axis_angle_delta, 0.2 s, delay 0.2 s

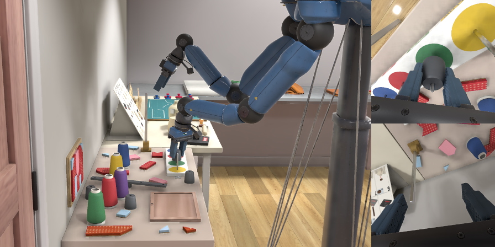R 643 -300 324, 47 -3 -88, 7 100 0, 94. L 546 -155 58, 17 -17 -97, 71 71 0, 37. Base. Camera 361 1749 646, 8 -97 -23, -100 -8 2

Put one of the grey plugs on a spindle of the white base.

right position: 0.0 0.0 0.0
left position: 0.0 0.1 -1.7; rotation: -1.00 -0.07 0.00 0.5; gripper: 5.0
